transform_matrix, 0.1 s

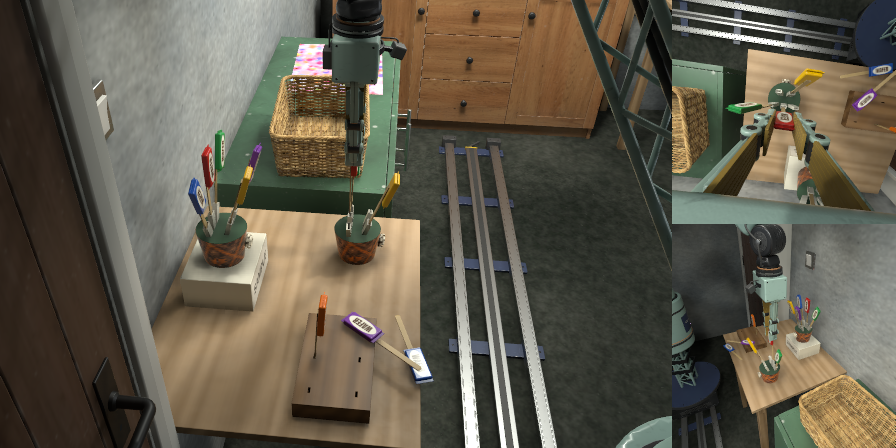R 633 -556 1045, 0 1 -100, -24 97 1, 31. Base. Camera 303 482 1687, 27 -75 -61, -94 -34 1
matrix: -0.971 -0.240 -0.004 0.633 -0.240 0.971 0.006 -0.556 0.003 0.007 -1.000 1.045; gripper: 0.031
base: 0.000 0.000 0.000

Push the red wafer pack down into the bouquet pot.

matrix: -0.971 -0.240 -0.010 0.634 -0.240 0.971 0.002 -0.555 0.009 0.005 -1.000 1.035; gripper: 0.030
